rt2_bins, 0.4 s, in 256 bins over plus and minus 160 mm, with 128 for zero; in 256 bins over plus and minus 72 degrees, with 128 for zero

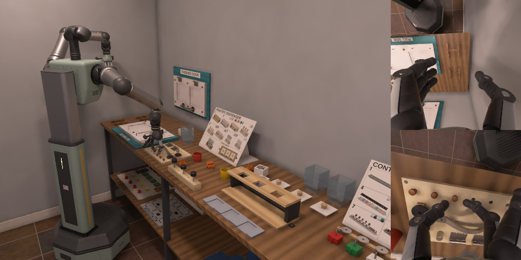R 93 -556 869, 1 1 -100, 30 95 1, 26, tips 0 -23 145, 23 103 129, 0 21 146, -23 103 129. L 578 190 1272, -1 0 -100, 63 77 -1, 76, tips 0 48 145, 23 -46 147, 0 -46 146, -23 -46 147. Base. Camera -1442 -1523 1619, 86 39 -32, 41 -91 0

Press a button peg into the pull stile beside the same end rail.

0 128 128 114 128 128 128 201 128 128 128 128 128 128 128 128 128 128 128 128 128 128 128 128 128 128 100 128 128 128 128 128 128 128 128 128 128 128 128 128 128 128
